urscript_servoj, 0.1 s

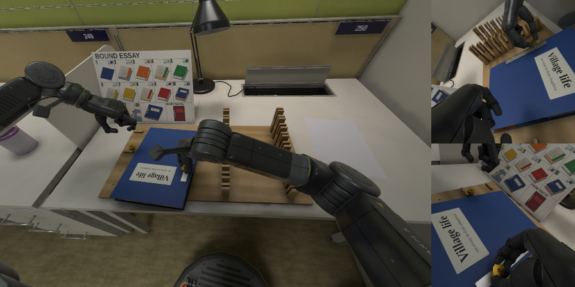R joints 76 0 -72 104 45 -83 62, 398 188 77, -18 18 -97, 82 57 -5, 13, tips 15 31 124, 24 60 125, 6 59 125, -10 43 56, -22 42 51. L joints 86 80 -68 86 120 -80 -63, 466 431 120, 0 0 -100, -37 93 0, 17, tips 17 -25 106, 17 -70 108, 6 -43 74, -10 -40 66, -22 -40 59. Torso joints 173. Base. Head 13 40. Camera 165 22 498, 62 17 -76, 22 -98 -4
servoj([1.3178, 0.0022, -1.2504, 1.8090, 0.7888, -1.4462, 1.0873]) # right
rq_move(221) # right
set_thumb([0.015, 0.031, 0.124]) # right
set_index([0.024, 0.060, 0.125]) # right
set_middle([0.006, 0.059, 0.125]) # right
set_ring([-0.010, 0.043, 0.056]) # right
set_little([-0.022, 0.042, 0.051]) # right
servoj([1.4982, 1.3884, -1.1947, 1.5034, 2.0880, -1.3888, -1.1036]) # left
rq_move(210) # left
set_thumb([0.017, -0.025, 0.106]) # left
set_index([0.017, -0.070, 0.108]) # left
set_middle([0.006, -0.043, 0.074]) # left
set_ring([-0.010, -0.040, 0.066]) # left
set_little([-0.022, -0.040, 0.059]) # left
set_torso([0.173])
set_base([0.000, 0.000, 0.0000])
set_head([0.2224, 0.6935])

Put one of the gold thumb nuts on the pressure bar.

servoj([1.3135, 0.0047, -1.2529, 1.8091, 0.7853, -1.4418, 1.0861]) # right
rq_move(255) # right
set_thumb([0.017, 0.044, 0.121]) # right
set_index([0.022, 0.051, 0.122]) # right
set_middle([0.006, 0.055, 0.123]) # right
set_little([-0.021, 0.042, 0.051]) # right
set_index([0.017, -0.069, 0.108]) # left
set_little([-0.021, -0.039, 0.058]) # left
set_base([0.000, 0.000, 0.0003])
set_head([0.2239, 0.6941])
